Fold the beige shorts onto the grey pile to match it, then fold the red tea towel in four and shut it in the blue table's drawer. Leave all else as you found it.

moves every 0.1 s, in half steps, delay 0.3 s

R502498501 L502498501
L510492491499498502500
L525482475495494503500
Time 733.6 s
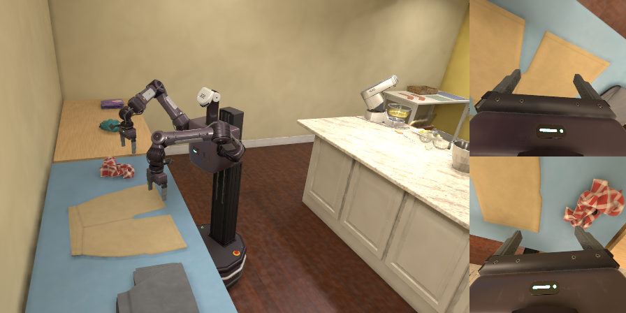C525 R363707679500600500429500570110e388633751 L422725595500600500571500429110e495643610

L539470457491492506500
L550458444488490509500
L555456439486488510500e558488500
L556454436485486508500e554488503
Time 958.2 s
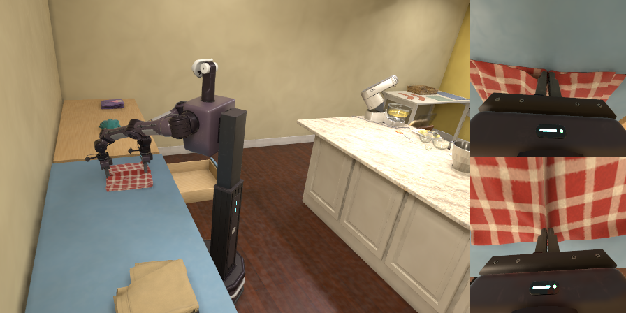C525 R376762717500600500462500593002e430665759 L323765697512599506462499593004e381667661

hold
hold
hold
hold
L509504494
hold
L509506494
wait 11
R502496500 L509498494498500499500
R502492500 L509490494
R502484501 L509476496498500500495
R502474501 L510460498499500504500
R504466499 L512454497498500507500
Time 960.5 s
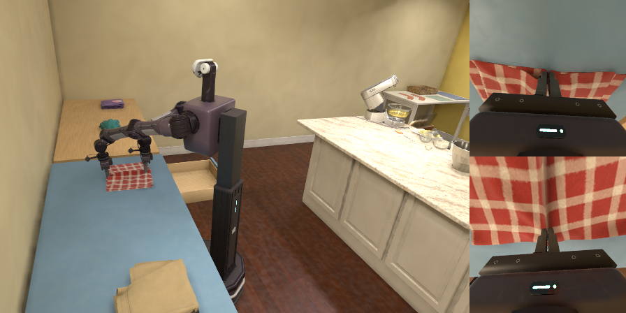C525 R376762717500600500462500593002e430665759 L323765697513599505462500593004e381667661

R504462499 L511456495498500507500
R504466499e494476500 L511466495497500505500
R502476501e493474498 L508474498497500505500
R502488501 L508486500
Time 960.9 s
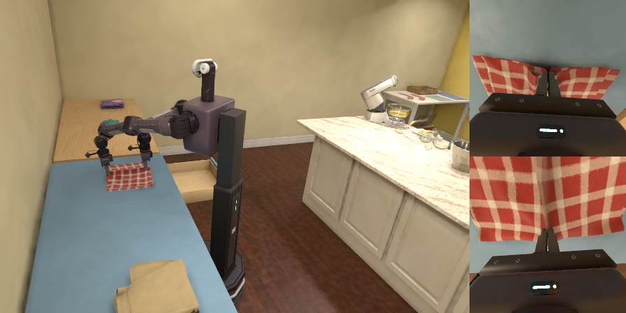C525 R376757717500600500462500593002e430662761 L324758697510599504462500593003e377659656

L508494500
hold
hold
hold
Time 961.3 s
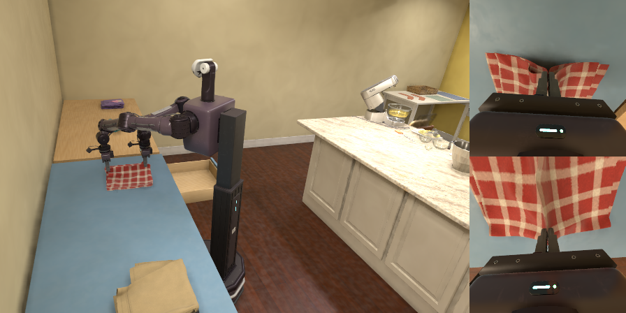C525 R376751717500600500462500593002e430658761 L324753697506600502462501593003e374654651

hold
L504500499
hold
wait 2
R504482499e495482497 L506482499
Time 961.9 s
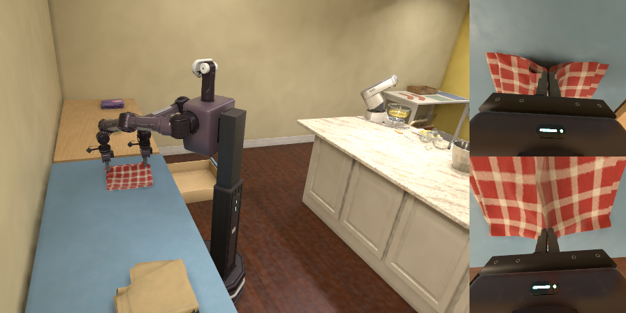C525 R376751717500600500462500593002e430658761 L324753697507600502462501593003e374654651

R504466499e491464496 L506466499499500502500
R504452501e491450498 L508452498497500505500
R506444500e496440501 L510444498498500507500
R507440502e498436499 L511438501497502505500e496484491
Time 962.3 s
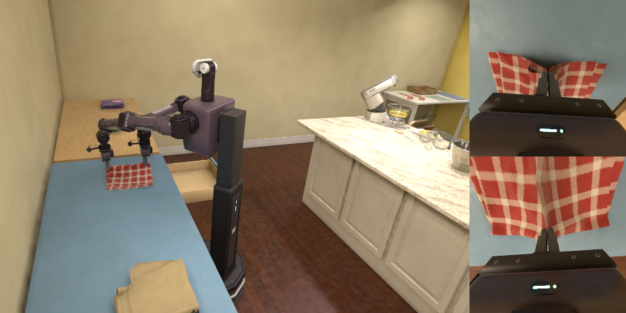C525 R376749717500600500462500593002e430656762 L324750697506600502462500593003e374653651

R509440502500502500500e502436500 L513440501497502503500e497472497
R509442502e503444495 L513442501
R509444504e505448495 L511440501499502502500
R510442506500502498500e509454502 L513440503e506460499
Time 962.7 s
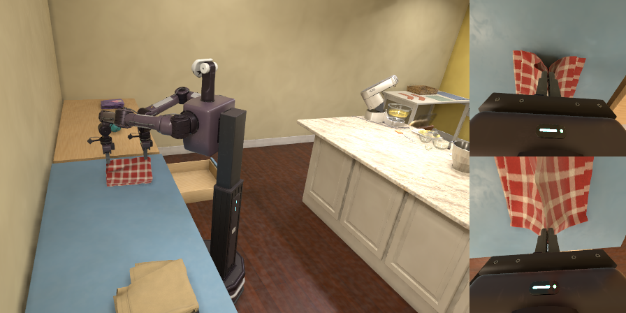C525 R377737718500600500462500593002e429643763 L325738698502600500463501593003e372647645

R513444509500500500500e513456503 L517444502e504460499
R517456520500490500500e518454508 L527454499500490500500e502468493
R519468534500480500500e523464517 L537468499500478500500e501474487
R520476540500474500500e524478523 L541476498500474500500e500476485
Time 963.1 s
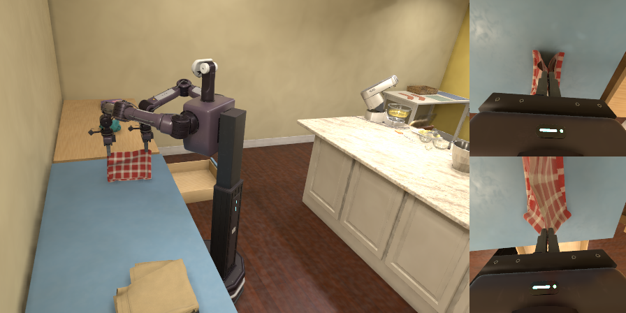C525 R378724718500600500464500593002e431630763 L327725698501600500464501593003e372637642

R519480543500474500500e522482523 L543480499500476500500e503476489
R518484541500476500500 L545482499500476500500e501484489
R518486539500476500500 L545486499500474500500e502486491
R516488539500474500500 L545488499500474500500e504484491
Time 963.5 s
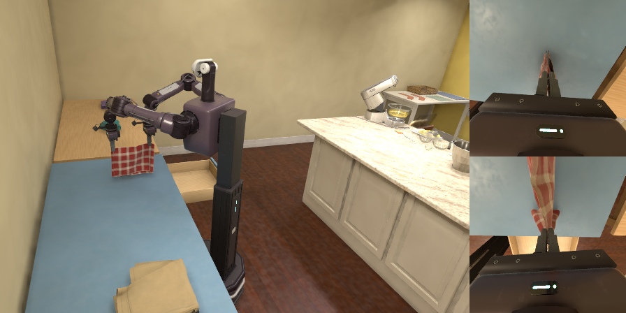C525 R382717726500600500450500586002e437622767 L335718698500600500450500586003e372629637

R516490537500474500500 L548490500500474500500e502490493
R516494537502474500500 L548494500498474500500
R514498538502474500500e515502517 L548496502500474498500e502496500
R511500534500476500500 L550500504500476498500e503492503
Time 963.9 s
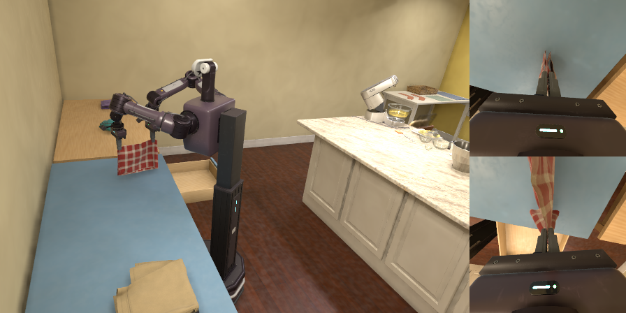C525 R385715735500600500434500575002e443618773 L344716698500600500434500575003e373625633

R513500534500476500500 L550500504500476500500e502494500
R513498534500474500500 L551498506500474500500
R510498531500476500500 L549496504500474500500
R508498523500482500500 L538498503500482500500
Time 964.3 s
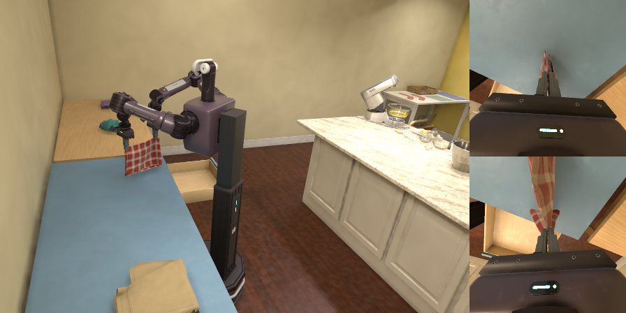C525 R388715743500600500421500561002e447617777 L355716699501600499421501561003e373623631

R505498513500488500500 L525500502500488500500e502494508
R503498505500494500500
L504498499
R502500500
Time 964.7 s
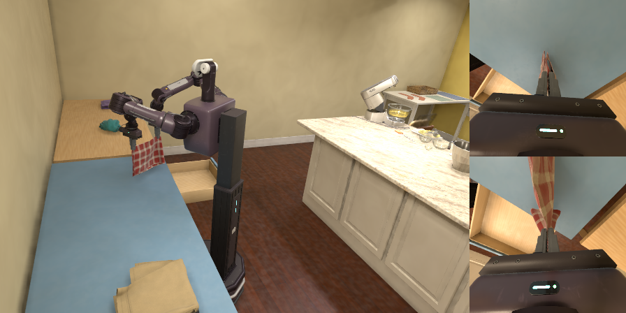C525 R389714749500600500412500547002e451616780 L364715700500600500412501547003e373623630

hold
hold
hold
hold
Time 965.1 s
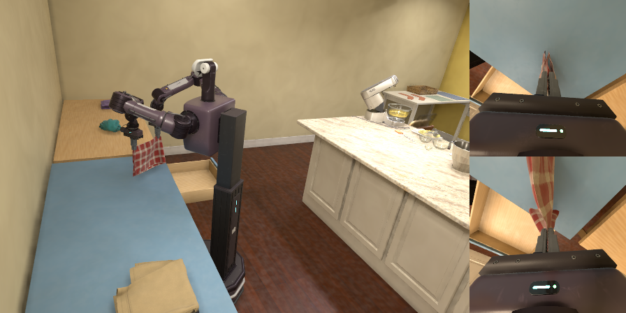C525 R389714750500600500411500546002e452616780 L365715700501600500411501546003e374622630

R501498498 L500500500
hold
hold
hold
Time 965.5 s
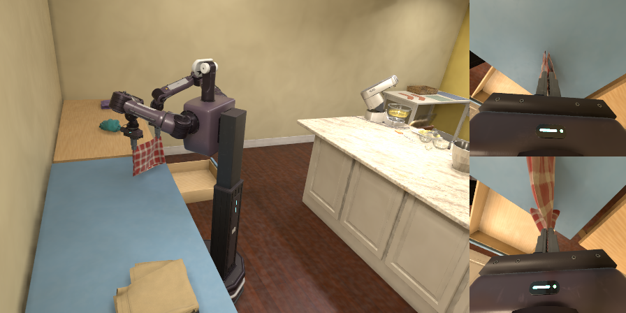C525 R389714750500600500411500546002e452616780 L365715700501600500411501546003e374622630

hold
hold
hold
hold
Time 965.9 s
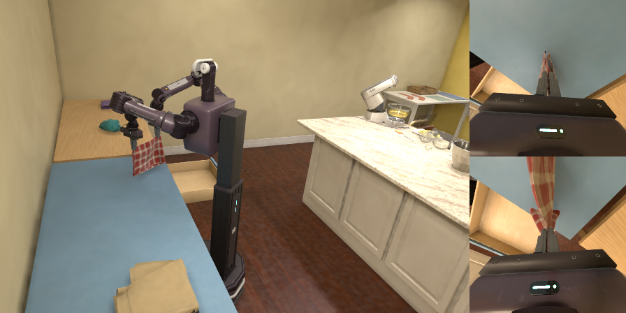C525 R389714749500600500411500546002e451616780 L364716700501600500411501546003e374622631

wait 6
B500500499
B499500492
B498501480
B498501468
B497502457
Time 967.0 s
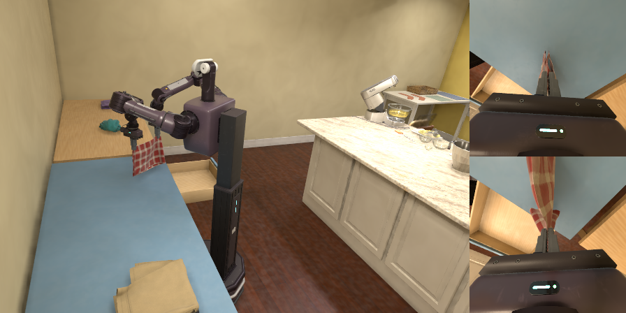C525 R389714750500600500411500546002e452616780 L364716700501600500411501546003e374622631

R504500501 B496502448
B495502439
B494503433
B494503429
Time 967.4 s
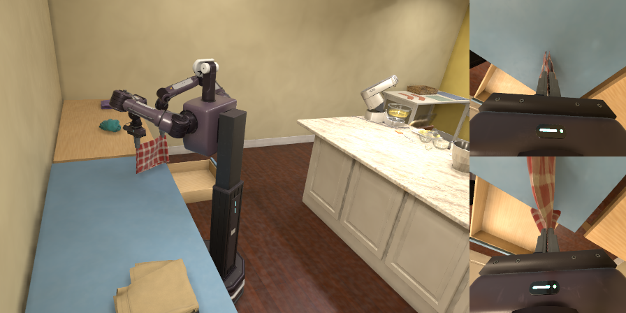C525 R398714757500600500416500554002e463616782 L368716710501600500416501554003e371622640

B494503427
L501498498 B494503426
B494503427
R501498498 B495503431
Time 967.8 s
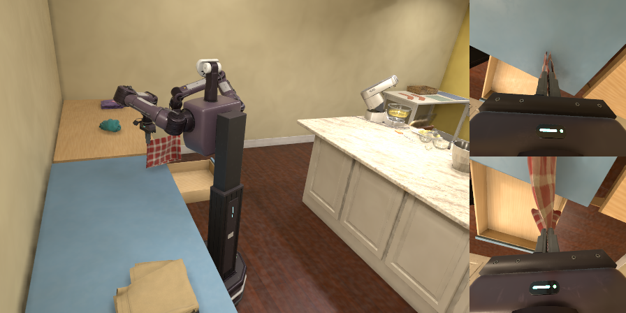C525 R419715771500600500428500570002e488616782 L381716731500600499428501570003e369622662

B495503437
B495502444
B496502453
B497501464
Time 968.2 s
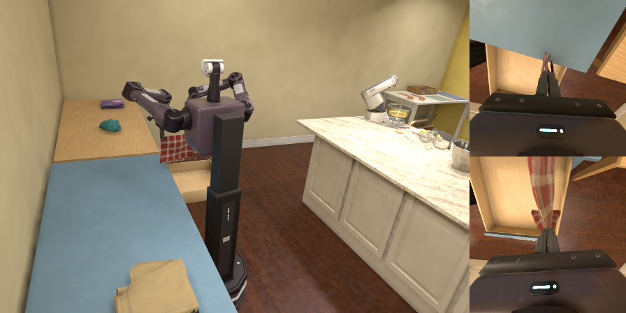C525 R446715781500600500446500584002e515616776 L399715751500600499446501584003e372622686

B498501475
B499501487
hold
hold
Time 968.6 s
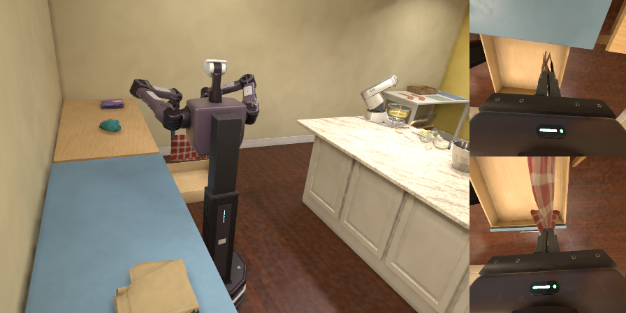C525 R464714784500600500459500591002e532616769 L414715761500600499459501591003e377622701

hold
hold
hold
hold
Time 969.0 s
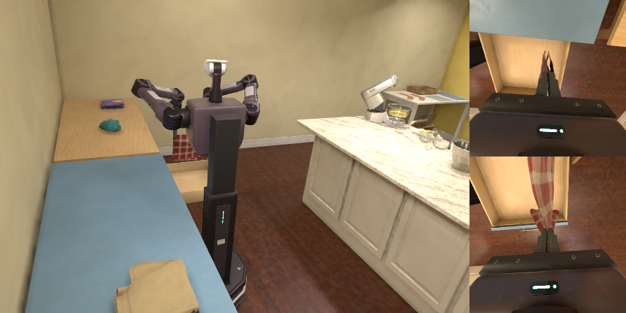C525 R466715784500600500461500592002e534616768 L416716763500600499461501592003e378622703

hold
hold
hold
hold
